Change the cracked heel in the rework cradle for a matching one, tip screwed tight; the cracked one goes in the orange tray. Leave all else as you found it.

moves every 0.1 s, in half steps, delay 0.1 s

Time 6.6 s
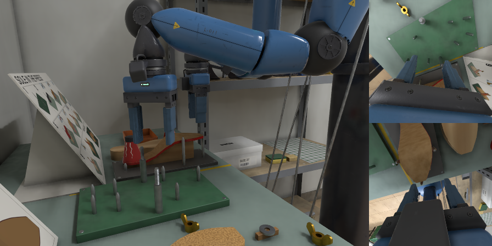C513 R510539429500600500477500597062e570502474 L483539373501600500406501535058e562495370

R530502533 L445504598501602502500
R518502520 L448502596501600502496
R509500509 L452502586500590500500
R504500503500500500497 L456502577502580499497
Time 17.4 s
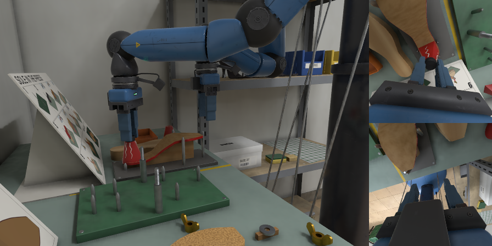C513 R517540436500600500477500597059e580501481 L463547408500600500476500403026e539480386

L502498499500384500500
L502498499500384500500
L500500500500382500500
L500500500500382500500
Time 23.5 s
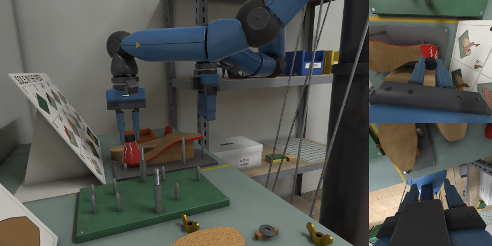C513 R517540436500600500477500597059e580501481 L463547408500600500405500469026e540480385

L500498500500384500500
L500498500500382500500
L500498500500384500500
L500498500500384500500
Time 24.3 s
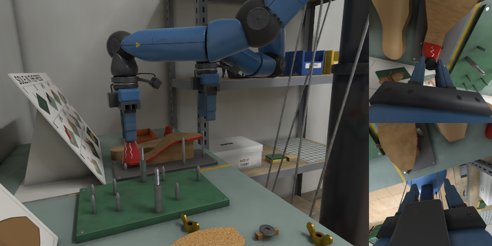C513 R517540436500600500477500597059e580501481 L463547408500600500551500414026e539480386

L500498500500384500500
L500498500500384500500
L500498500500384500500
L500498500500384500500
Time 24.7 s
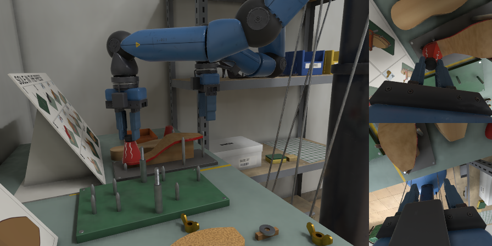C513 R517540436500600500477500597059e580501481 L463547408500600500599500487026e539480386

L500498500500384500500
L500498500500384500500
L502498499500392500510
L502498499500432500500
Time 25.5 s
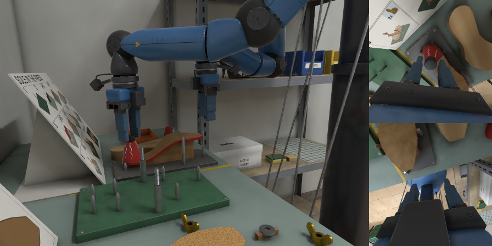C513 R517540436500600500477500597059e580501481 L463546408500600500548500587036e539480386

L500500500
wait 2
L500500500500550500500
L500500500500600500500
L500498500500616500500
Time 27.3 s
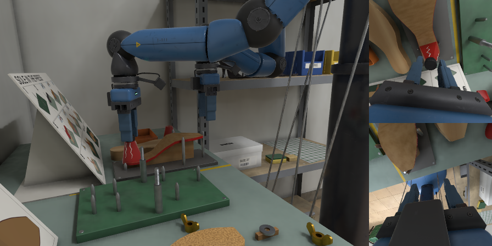C513 R517540436500600500477500597059e580501481 L463547408500600500479500402036e540480385

L502498499500616500500
L502500499498616501500
L500500500498616501500
L500500500500616500500
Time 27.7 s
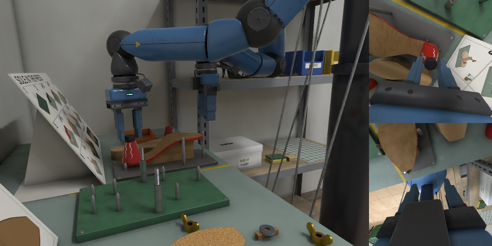C513 R517540436500600500477500597059e580501481 L463546408500600500416500446036e540480385

L500500500500616500500
L500500500500616500500
L500500500500618500500
L500498500500618500500
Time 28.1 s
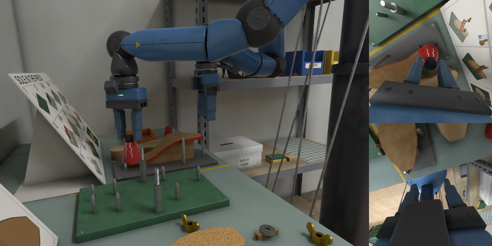C513 R517540436500600500477500597059e580501481 L463547408500600500409500542036e539480385

L500498500500616500500
L500500500500616500500
L500500500500608500464
L500498500500566500500
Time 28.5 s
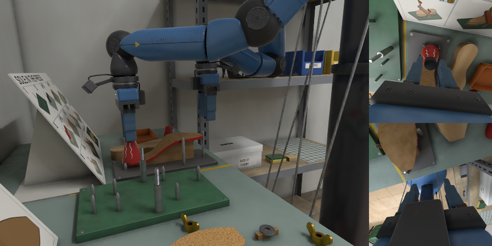C513 R517540436500600500477500597059e580501481 L463546408500600500466500594036e539480386

L501498502500522500500
hold
L502500499
hold
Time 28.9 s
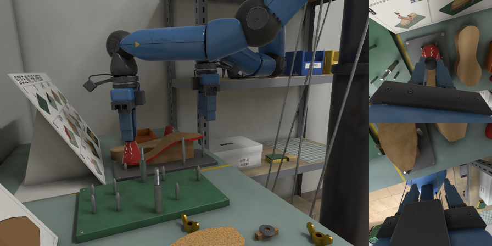C513 R517540436500600500477500597059e580501481 L463546408500600500506500600026e539480386

L500500500500492500500
L500500500500450500500
L500500500500406500500
L500500500500388500500
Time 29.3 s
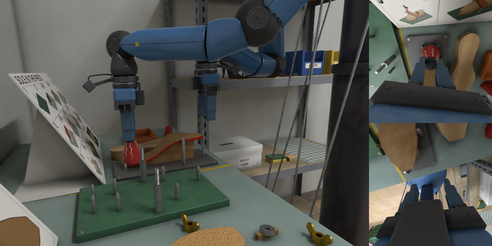C513 R517540436500600500477500597059e580501481 L463546408500600500479500598026e539480386

L500500500500384500500
L500500500500382500500
L500500500500382500500
L500500500500384500500
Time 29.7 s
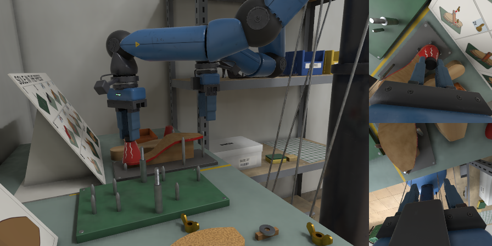C513 R517540436500600500477500597059e580501481 L463546408500600500411500545026e539480385

L500500500500384500500
L500500500500384500500
L500500500500384500500
L500500500500384500500
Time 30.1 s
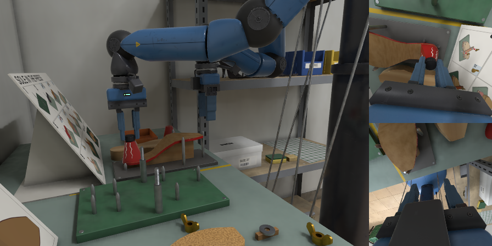C513 R517540436500600500477500597059e580501481 L463546408500600500409500459026e540480385

L500500500500384500500
L500500500500384500500
L500500500500382500500
L500500500500382500500
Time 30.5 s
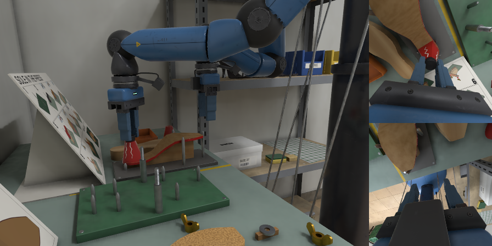C513 R517540436500600500477500597059e580501481 L463546408500600500465500406026e540480385

L500500500500384500500
L500500500500384500500
L500500500500384500500
L500500500500384500500
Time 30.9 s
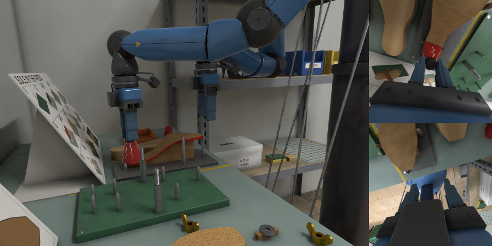C513 R517540436500600500477500597059e580501481 L463546408500600500561500421026e540480386

L500500500500382500500
L500500500500382500500
L500500500500384500500
L500500500500384500500
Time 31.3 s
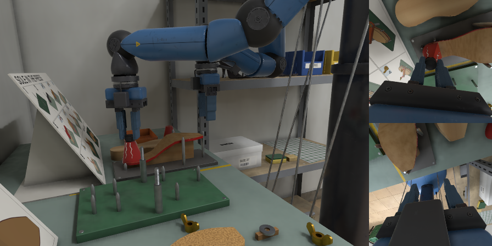C513 R517540436500600500477500597059e580501481 L463546408500600499600500498026e540480386

L500500500500384500500
L500500500500384500500
L500500500500392500510
L500500500500434500500
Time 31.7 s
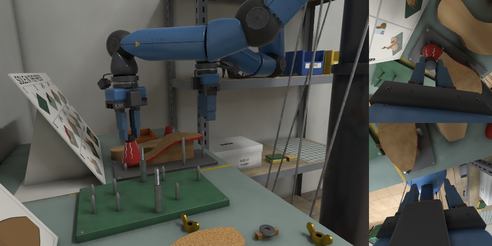C513 R517540436500600500477500597059e580501481 L463546408500600500565500576026e539480386

L500500500500476500500
hold
L500498500
hold
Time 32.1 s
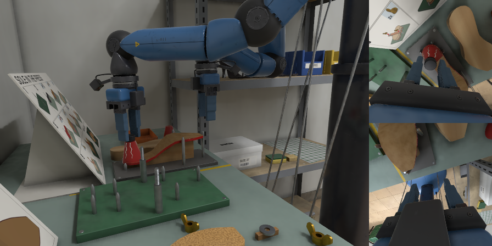C513 R517540436500600500477500597059e580501481 L463546408500600500548500588036e539480386

hold
hold
L500500500500550500500
L500500500500600500500
L500500500500614500500
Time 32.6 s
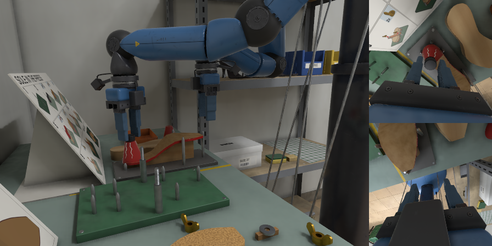C513 R517540436500600500477500597059e580501481 L463546408500600500553500585036e539480386

L500500500500616500500
L502498499500616500500
L502498499502616499500
L500500500502616499500
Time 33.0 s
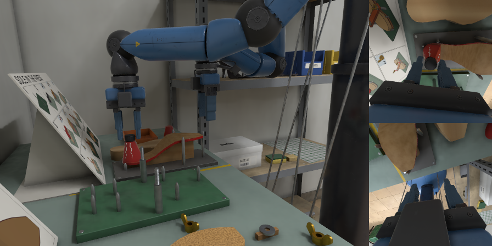C513 R517540436500600500477500597059e580501481 L463546408500600499600500502036e540480386

L500500500500616500500
L500500500500616500500
L501500502500616500500
L500498500500616500500
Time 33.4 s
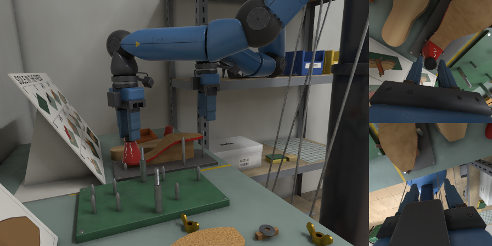C513 R517540436500600500477500597059e580501481 L463546408500600500564500423036e539480386

L500500500500616500500
L500500500500616500500
L500500500500608500464
L500500500500566500500
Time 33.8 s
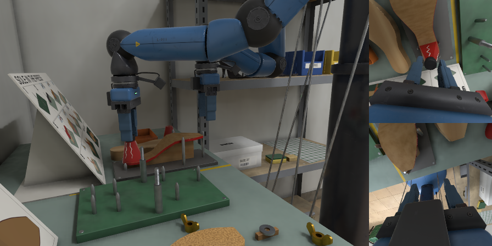C513 R517540436500600500477500597059e580501481 L463546408500600500480500402036e539480386

L500498500500522500500
hold
hold
hold
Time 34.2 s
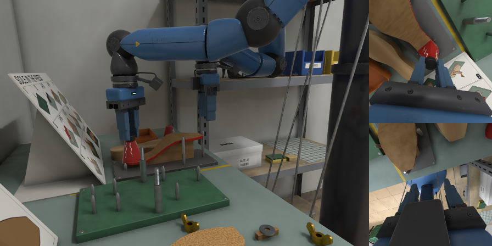C513 R517540436500600500477500597059e580501481 L463546408500600500452500412026e539480386

L502500499500492500500
L502500499500450500500
L503498501500406500500
L501498502500388500500
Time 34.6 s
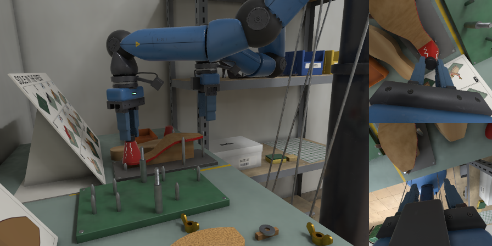C513 R517540436500600500477500597059e580501481 L463546408500600500468500405026e539480385

L500500500500384500500
L500500500500384500500
L500498500500384500500
L500498500500384500500
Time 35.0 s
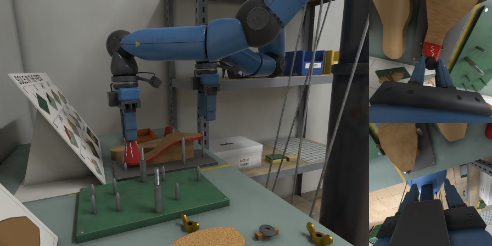C513 R517540436500600500477500597059e580501481 L463546408500600500542500409026e539480386

L500498500500384500500
L500498500500384500500
L500498500500384500500
L500498500500384500500
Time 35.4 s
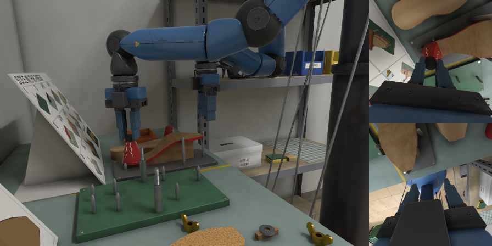C513 R517540436500600500477500597059e580501481 L463546408500600500597500476026e539480386

L500500500500384500500
L500500500500384500500
L500500500500392500500
L500496500498434501500
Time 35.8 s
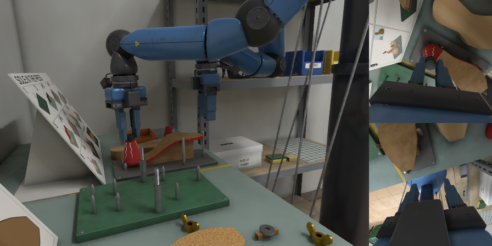C513 R517540436500600500477500597059e580501481 L463546408500600500572500570026e539480385

L500492500498478501500
L501490502
L503490501
L502494499
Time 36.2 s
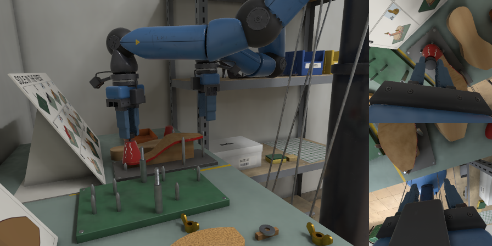C513 R517540436500600500477500597059e580501481 L463545408500600500548500588026e540480386

hold
hold
L500490500
L500478500
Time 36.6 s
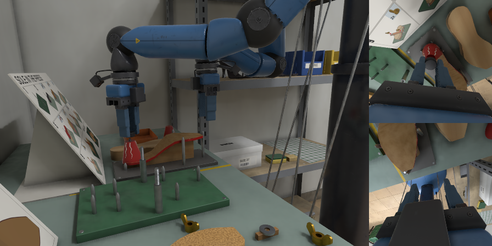C513 R517540436500600500477500597059e580501481 L463544408500600500549500587026e540480385

R491500496 L501468490
R480498488500498500500 L503462477500498500500
R463498479 L504472454
R444498470500496500500 L505488431501496497500
